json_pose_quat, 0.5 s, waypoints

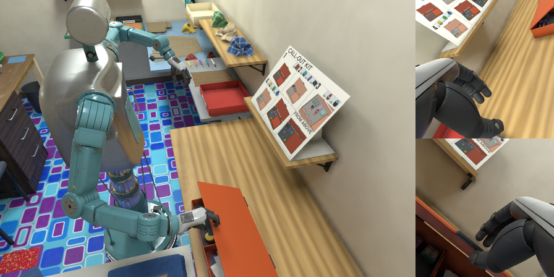R 350 -490 193, 57 2 -82, 82 3 58, 18, tips 15 30 125, 21 63 126, 4 63 125. L 372 271 318, 3 -13 -99, -76 64 -11, 39, tips 15 -20 124, 21 -74 125, 4 -74 126. Base. Camera 234 -949 1012, 17 73 -66, 97 -23 0
{"right": {"position": [0.350, -0.490, 0.193], "rotation": [0.210, 0.664, 0.685, 0.216], "gripper": 0.018, "thumb": [0.015, 0.030, 0.125], "index": [0.021, 0.063, 0.126], "middle": [0.004, 0.063, 0.125]}, "left": {"position": [0.372, 0.271, 0.318], "rotation": [0.016, 0.418, -0.906, 0.066], "gripper": 0.039, "thumb": [0.015, -0.020, 0.124], "index": [0.021, -0.074, 0.125], "middle": [0.004, -0.074, 0.126]}, "base": [0.000, 0.000, 0.000]}

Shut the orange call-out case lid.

{"right": {"position": [0.329, -0.490, 0.150], "rotation": [0.238, 0.654, 0.674, 0.246], "gripper": 0.022, "thumb": [0.015, 0.028, 0.124], "index": [0.021, 0.064, 0.126], "middle": [0.004, 0.065, 0.125]}, "left": {"rotation": [0.018, 0.415, -0.907, 0.066], "thumb": [0.015, -0.020, 0.125]}}
